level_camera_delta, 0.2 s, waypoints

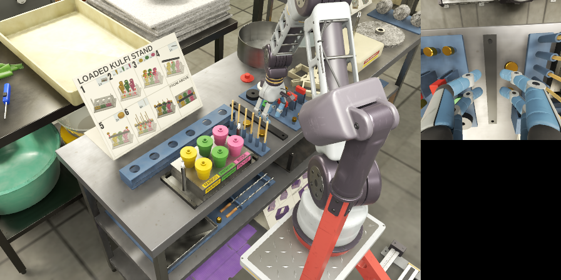R 217 933 1079, 0 100 0, -73 -1 -68, 32, tips 19 -24 146, 18 24 146, -18 24 146, -18 -24 147. Camera 992, 0 70 71, 100 0 0

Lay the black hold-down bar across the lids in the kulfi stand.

R498504502500500500501t500501499i500500500m500500500r500500500
